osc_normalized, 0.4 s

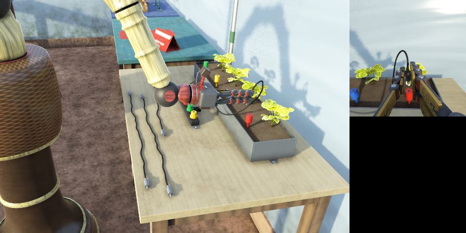R 690 -580 202, 94 -31 -12, -31 -95 1, 12. Base. Camera -36 -1260 670, 47 73 -50, 84 -54 2

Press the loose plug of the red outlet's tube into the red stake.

[0.046, -0.020, -0.119, 0.010, -0.019, -0.016, 1.00, 0.000, 0.000, 0.000]
